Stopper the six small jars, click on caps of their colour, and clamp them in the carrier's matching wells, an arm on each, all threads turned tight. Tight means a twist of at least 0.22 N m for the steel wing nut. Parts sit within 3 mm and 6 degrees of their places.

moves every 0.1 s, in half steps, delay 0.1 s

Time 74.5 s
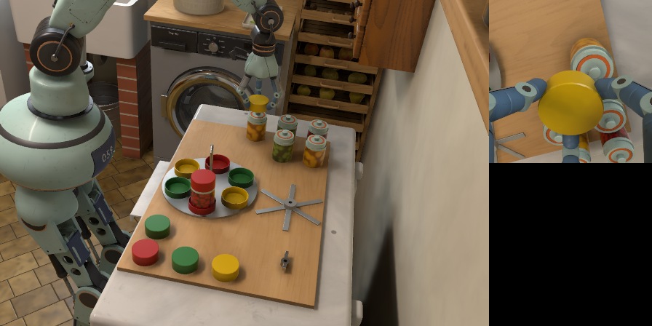C537 R524685579500600499587500549051t500467645i528517646m470518646e455572564

R502500526
hold
hold
hold
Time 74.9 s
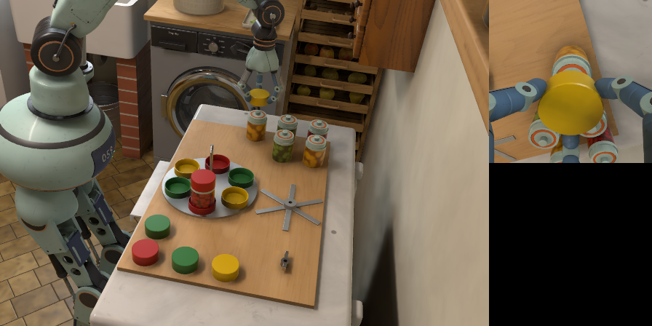C537 R525685584500600500587500549051t500467645i528517646m470518646e455573567

hold
R502524501
R502548501
R502548501
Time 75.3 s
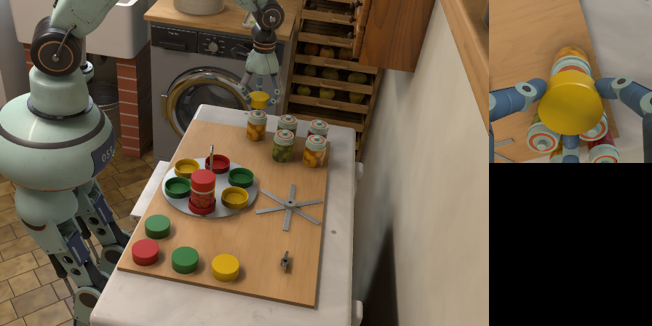C537 R525689584500600500587500550051t500467645i528517646m470518646e456574567

R500534500
R498526500
R498522500
R500512500
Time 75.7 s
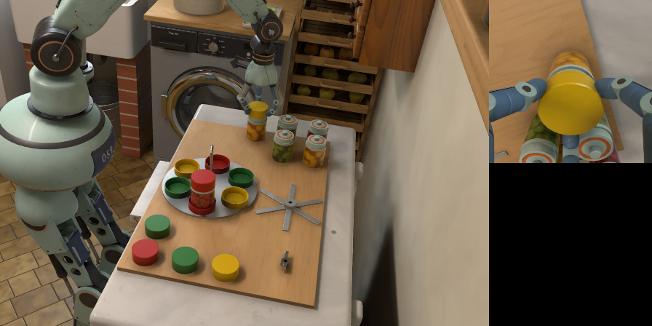C537 R525696584500600500587500550051t500467645i528517646m470518646e460577568

hold
Ri457476470m542473470
hold
R500502500
